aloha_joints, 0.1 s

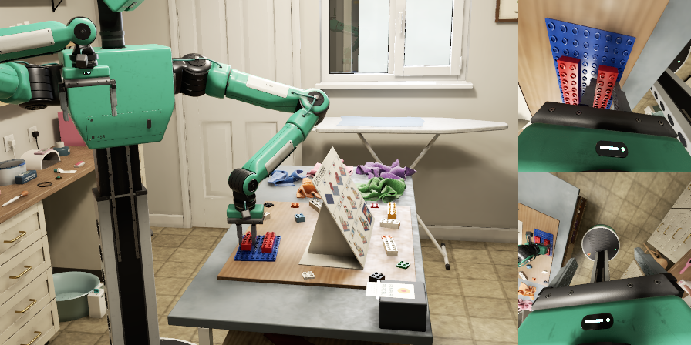R joints 111 41 -83 126 -65 97 -93, 404 -130 1348, 0 0 -100, 0 -100 0, 110. L joints 57 63 -105 121 -123 70 38, 331 315 886, -15 8 -99, -49 -87 0, 31. Torso joints 829. Base. Camera 1979 -308 1604, -89 36 -27, 39 92 -3
[0.989, 1.092, -1.830, 2.106, -2.144, 1.222, 0.662, 0.28, 1.931, 0.712, -1.447, 2.193, -1.138, 1.695, -1.616, 1.00, 0.829, 0.000, 0.000, 0.000]

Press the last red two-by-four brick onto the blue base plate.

[0.982, 1.085, -1.831, 2.095, -2.149, 1.216, 0.662, 0.19, 1.931, 0.712, -1.447, 2.192, -1.138, 1.695, -1.617, 1.00, 0.829, 0.000, 0.000, 0.000]
